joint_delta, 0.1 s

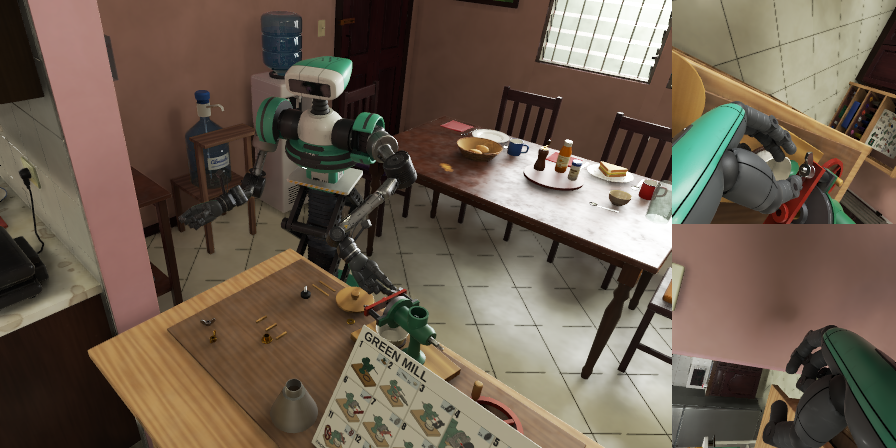R joints 17 13 -19 111 -42 -55 162, 621 -211 181, 97 24 11, 26 -89 -36, 19, tips 17 23 106, 17 70 107, 6 44 74, -10 40 66, -22 39 59. L joints 101 43 -120 72 47 -88 -94, 610 490 138, 51 86 0, 38 -22 90, 22, tips 15 -29 124, 24 -65 125, 6 -66 125, -10 -40 66, -22 -39 60. Torso joints 250. Base. Camera 1707 750 1026, -79 -32 -52, -39 92 4

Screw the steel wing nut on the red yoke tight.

Rt500500501m500500500l500500500 L495496501478495512499501t500500500i500499500m500499500r500500500l500500500 B500500500
